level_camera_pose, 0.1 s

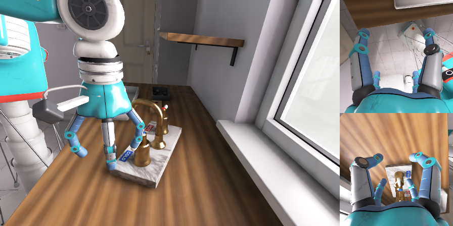R -95 198 245, 1 100 0, -37 1 93, 75, tips 0 -44 123, 44 0 123, 0 44 124, -44 0 123. L -425 81 1017, 0 100 0, 67 0 -74, 126, tips 0 73 123, 73 0 123, 0 -73 123, -73 0 123. Base. Camera 379, 4 44 90, 100 -9 0
R476549311501600500463501593075t500500500i500500500m500500500r500500500 L394520504500600500567500426126t500500500i500500500m500500500r500500500 B500500500

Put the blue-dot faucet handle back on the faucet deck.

done
